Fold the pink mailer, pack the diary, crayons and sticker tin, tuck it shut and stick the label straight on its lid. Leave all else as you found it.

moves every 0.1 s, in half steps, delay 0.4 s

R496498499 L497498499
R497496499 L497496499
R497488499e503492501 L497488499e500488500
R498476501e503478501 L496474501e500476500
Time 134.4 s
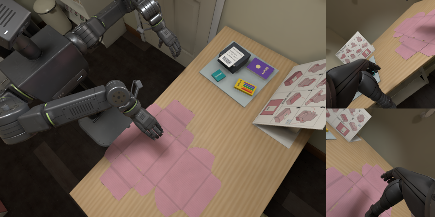C569 R477664295500600500577500436081t513490603i518589604m503590605r489590602l476588586e387612284 L493675389500600500423500564080t513510603i518411604m503410605r489410602l476412586e441662463

R496462501e503464501 L496462501e500462500
R496450501e503456501 L496450499e502454499
R496440499e501450502 L497440499e504446499
R497436499e501448504 L497436499e506444498
R497442499e501450504 L498440501e504446499
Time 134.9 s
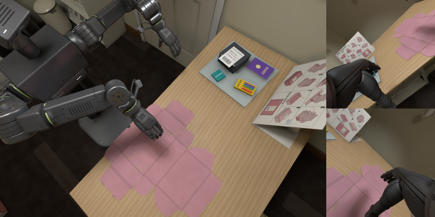C569 R477662295500600500577500436081t513490603i518589604m503590605r489590602l476588586e387610284 L493673389500600500423500564080t513510603i518411604m503410605r489410602l476412586e441661463

R496446501e503452503 L496446501e502450499
R496452501e503454501 L496452501e500452500
R496450501e503454501 L496450499e500452500
R497452499e503454501 L497452499e500452500
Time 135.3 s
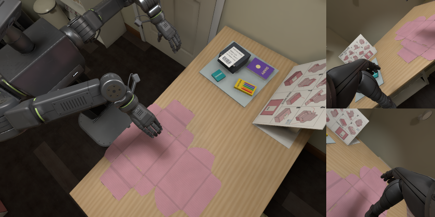C569 R477654295500600500577500436081t513490603i518589604m503590605r489590602l476588586e387602284 L493665389500600500423500564080t513510603i518411604m503410605r489410602l476412586e441652463

R497450499e503452501 L497448499e502450499
R496448499e503450501 L498448501e500448500
R496446501e503450501 L498446501e500448500
R496446499e503450501 L496446499e500448500
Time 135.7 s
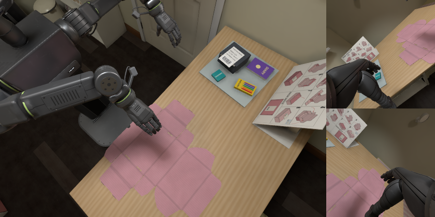C569 R477644295500600500577500436081t513490603i518589604m503590605r489590602l476588586e387593284 L493655389500600500423500564080t513510603i518411604m503410605r489410602l476412586e441643463

R496446499e503450501 L496446499e502448499
R497448499e503452501 L496448499e500448500
R497450499e503452501 L497448499e500448500
R496450501e503452501 L498448501e500448500
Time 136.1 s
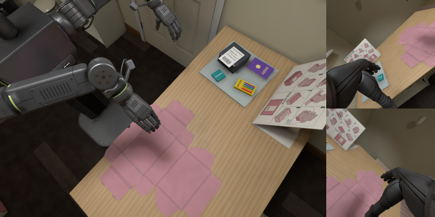C569 R477634295500600500577500436081t513490603i518589604m503590605r489590602l476588586e387584284 L493645389500600500423500564080t513510603i518411604m503410605r489410602l476412586e442634463

R496448501e503452501 L498448501e500448500
R496450499e503452501 L496450499e500450500
R496456499e504454501 L496456499e498452501
R496468499e504462501 L496468499e496460501
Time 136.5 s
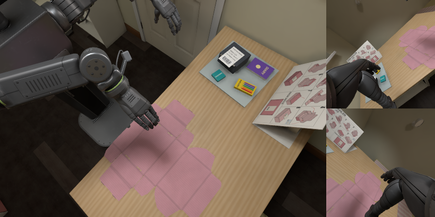C569 R477625295500600500577500436081t513490603i518589604m503590605r489590602l476588586e387574284 L493636389500600500423500564080t513510603i518411604m503410605r489410602l476412586e441625463

R497482499 L496480499e498474501
R497492499
L497496499
hold
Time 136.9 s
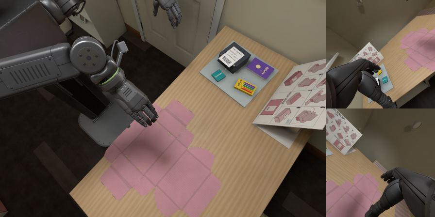C569 R477616295500600500577500436081t513490603i518589604m503590605r489590602l476588586e387565284 L493627389500600500423500564080t513510603i518411604m503410605r489410602l476412586e441616463

hold
hold
B502501500
B510504498
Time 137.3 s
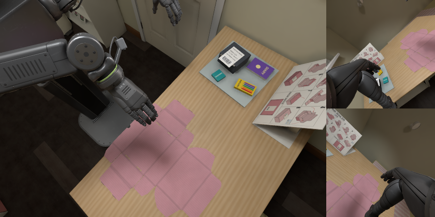C569 R477614295500600500577500436081t513490603i518589604m503590605r489590602l476588586e387562284 L493625389500600500423500564080t513510603i518411604m503410605r489410602l476412586e441613463

B522509495
B534514492
B542518490
B545519490
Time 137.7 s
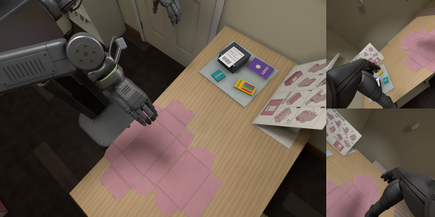C569 R477614295500600500577500436081t513490603i518589604m503590605r489590602l476588586e388562284 L493625389500600500423500564080t513510603i518411604m503410605r489410602l476412586e441613463

B542518490
B534514492
B523509495
hold
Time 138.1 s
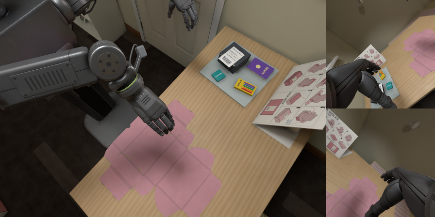C569 R492614287500600500575500434081t513490603i518589604m503590605r489590602l476588586e400563279 L510625380500600500425500566080t513510603i518411604m503410605r489410602l476412586e457612457

hold
hold
hold
hold
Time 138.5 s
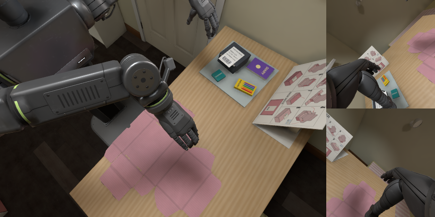C569 R504615280499600500574501433081t513490603i518589604m503590605r489590602l476588586e412562272 L525626373499600500426500568080t513510603i518411604m503410605r489410602l476412586e474613450

hold
hold
hold
R492496501
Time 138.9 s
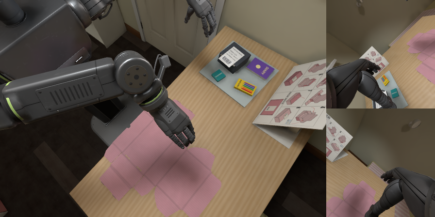C569 R502613281500600500574500433081t513490603i518589604m503590605r489590602l476588586e413562273 L522625374500600500426500567080t513510603i518411604m503410605r489410602l476412586e474613449

Lm500501500
Li498500500m500516499r500509501l500502501
Li497500500m500537488r500536496l502520506
Li496500500m501548468r502554473l505545497
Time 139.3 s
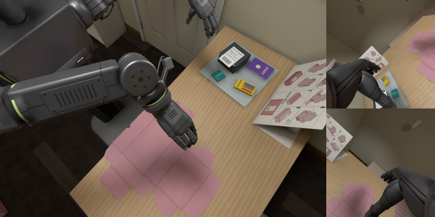C569 R503614280500600500574500433081t513490603i518589604m503590605r489590602l476588586e413562273 L523625373500600500426500568080t513510603i518411604m503410605r489410602l476412586e475613449

Li497500500m502537463r502545457l506552474
Li498500500m502517472r502522461l504534460
Ll502512467
Lm500501494l500501487
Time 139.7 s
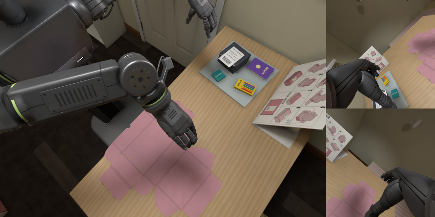C569 R503614280499600500574500433081t513490603i518589604m503590605r489590602l476588586e413563273 L524625373500600500426500567074t513510603i516411604m503437600r489433602l477423590e475613449

Lm500500496r500500498l501500498
Rm500498500 Lr500500498l500500498
Ri498500500m500484499r500491501l500498501 Ll501500499
Ri496500500m500463488r500464495l502480506 Lr500500498l500500499
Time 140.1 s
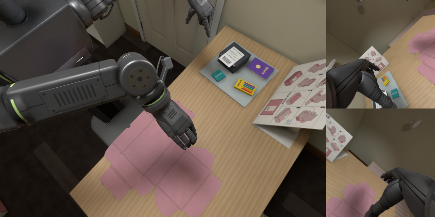C569 R503614280500600500574500433081t513490603i518589604m503590605r489590602l476588586e413562273 L523625373500600500426500567060t513511603i513411604m505463566r491467560l482468555e475613449

Ri496500500m501453468r502446473l505455497 Ll500499499
Ri497500500m502464463r502455456l506448474
Rm502483472l504466460 Lr500499499
Rr501496480l502488467
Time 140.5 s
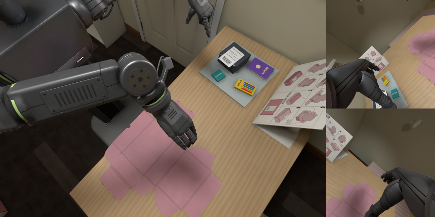C569 R503614280500600500574500433081t513490603i517589604m503580605r489585603l476586587e413562273 L523625373500600500426500568061t513511603i513411604m505463563r491467557l482468551e475613449

Rm500498494l500499487
Rm500500496r500501496l500500496
R498502505504500499500l500501498
R499516520516500498500r500501497l500501498
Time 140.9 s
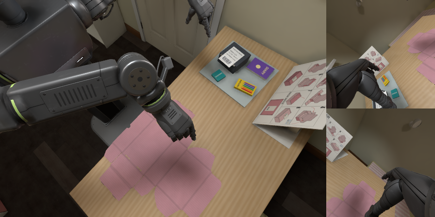C569 R503614280500600500574500433061t513490603i513589604m505537567r491533561l482532559e413562273 L523625373500600500426500567061t513511603i513411604m505463563r491467556l482467550e475613449

R502536549537500496500
R505556584566504493500e511544474
R506564620596510492500e511562463
R506554650626520493500e511582453
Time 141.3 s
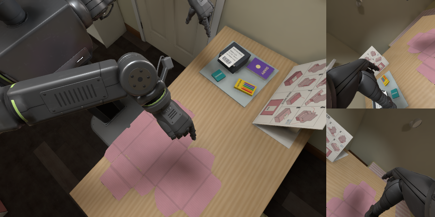C569 R503615281500600501574501433061t513489603i513589604m505537563r492534556l482533551e413563272 L523625373500600500426500567061t513511603i513411604m505463563r492466556l482467550e475613449

R504526664654532497500e508606443
R506486652678548505500e499628438
R512446611697566519500e488646438
R523420542712580537500e475664441
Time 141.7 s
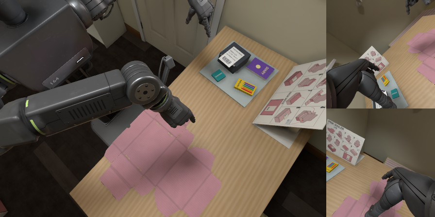C569 R505624298504590543572527436061t513489603i513589604m505537563r492534556l482533550e414569268 L523625373500600500426500567061t513511603i513411604m505463563r492466556l482467550e475613449

R533424459723590554500
R539464375728596571500
R528534309729600586500
R502618276727598596500
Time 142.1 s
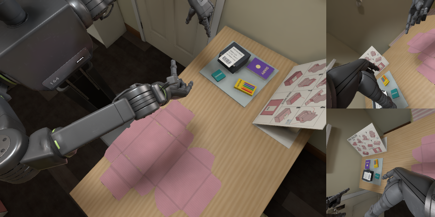C569 R508619326527507596553582479061t513489603i513589604m505537563r492534555l482533550e415589258 L523625373500600500426500567061t513511603i513411604m505463563r492466556l482467550e475613449

R461696281718598601500e397672506
R416752318706594602500e388660521
R372778372687588603500e385638530
R338774428668582599500e385614535
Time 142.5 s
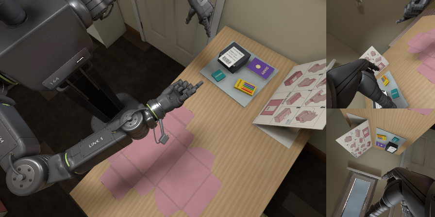C569 R516610307577442527532572562061t513489603i513589604m505537563r492534555l482533550e406619250 L523625373500600500426500568061t513511603i513411604m505463563r492466556l482467550e475613449

R321744478647574595500e390590537
R318700514624564586500e400568535
R331654534602552578500e414550532
R355610540580540565500e430534525
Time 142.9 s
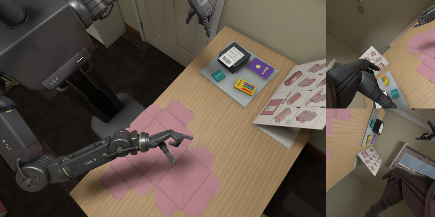C569 R502659268573539444564488576061t513489603i513589604m505537563r492534555l482533550e387646252 L523625373500600500426500568061t513511603i513411604m505463563r492466556l482467550e474613449

R388574538557530551500e450522520
R425542527537518533500e468512512
R461520515518510519500
hold
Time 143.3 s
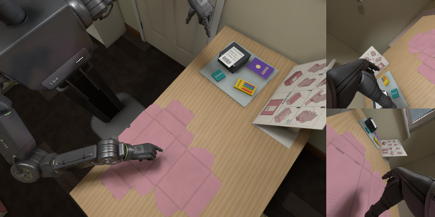C569 R473693270526593474591485538061t513489603i513589604m505537563r492534555l482533550e368660258 L523625373500600500426500568061t513511603i513411604m505463563r492466556l482467550e475613449

hold
hold
hold
hold
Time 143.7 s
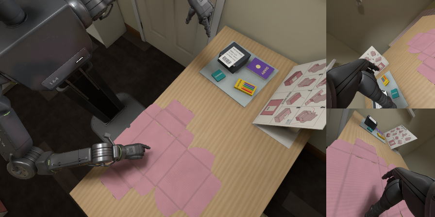C569 R457703276501600499598499522061t513489603i513589604m505537563r492534555l482533550e361663261 L523625373500600500426500567061t513511603i513411604m505463563r492466556l482467550e475613449

R496498500
R494498500
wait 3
L498500501
L501502504
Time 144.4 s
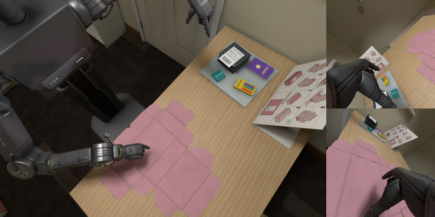C569 R457703276500600500598500522061t513489603i513589604m505537563r492534555l482533550e361663261 L523625373500600500426500568061t513511603i513411604m505463563r492466556l482467550e475613449

L508510510499500503500
L517522517498500505500e496520500
L525536527494500507500e489538500
L533552530492502507500e487550499
L538570532489504511500e485560495
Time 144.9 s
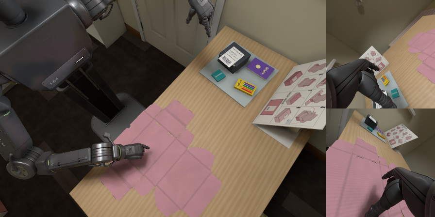C569 R457703276500600500598500522061t513489603i513589604m505537563r492534555l482533550e360663261 L524625373500600500426500568061t513511603i513411604m505463563r492466556l482467550e474613449

L540590525488508513500e489568487
L537612513486512514500e492582475
L531632492484518515500e496592463
L522648463482524514500e502598445
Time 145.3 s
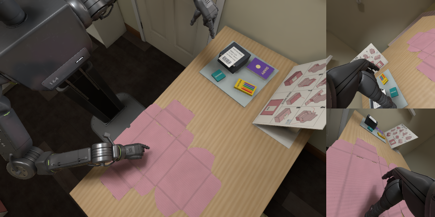C569 R457703276500600500598500522061t513489603i513589604m505537563r492534555l482533550e360663261 L529633378495600496427499568061t513511603i513411604m505463563r492466556l482467550e473618450

L511658429481530512500e511598429
L497660394481538507500e517596412
L484654360482546503500e525588395
L471640333484552498500e533576382
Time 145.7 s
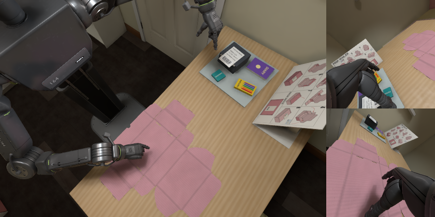C569 R457703276500600500598500522061t513489603i513589604m505537563r492534555l482533550e360663261 L535650380486598489432498573061t513511603i513411604m505463563r492466556l482467550e471632446

L459620314486558492500e537558371
L447596306488560485500e540542368
L442572310490562480500e539522369
L442552321492560475500e538508373
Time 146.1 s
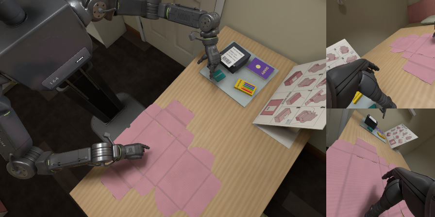C569 R457703276500600499598500522061t513489603i513589604m505537563r492534555l482533550e360663261 L536679364475595483450503586061t513511603i513411604m505463563r492466556l482467550e475648431

L448536340495558472500e535494381
L455522363496552469500e531486393
L462510388499546470500e524480409
R498498501 L473504414500536472500e518478426
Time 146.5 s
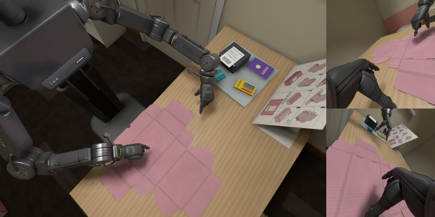C569 R457703276500600500598500522061t513489603i513589604m505537563r492534555l482533550e360663261 L528698330475596485485511598061t513511603i513411604m505463563r492466556l482467550e482657408

L480500437500528478500e514480443
L488498459500518485500
L495498481501510491500
hold
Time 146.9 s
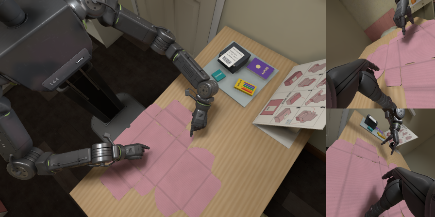C569 R457703276500600500598500522061t513489603i513589604m505537563r492534555l482533550e360663261 L520704302489599491523512597061t513511603i513411604m505463563r492466556l482467550e487655388

hold
L496498501
hold
R498500501t500503501i500497501 L498500501t500497501i500503501
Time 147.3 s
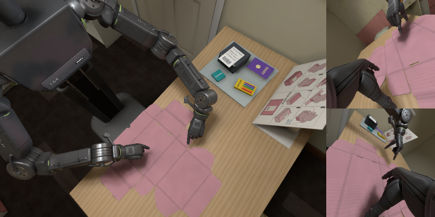C569 R456703276500600500598500522061t513489603i513589604m505537563r492534555l482533550e360663261 L518704295497600492535508593061t513511603i513411604m505463563r492466556l482467550e489652380

R498508501t500508501i500492501 L498508501t500492501i500508501
R498516501t500511497i500489496 L496514501t500489497i500511496
R498522501t500512493i500488491 L496520501t500489493i500512491
R498522501t500511488i500488487 L496520501t500489487i500512486
R498520501t500510488i500492490 L496520501t500490489i500508490
R498520501t500508498i500494499m500500499r500500499l501500499 L496518501t500492498i500506499m500500499r500500499l500500499
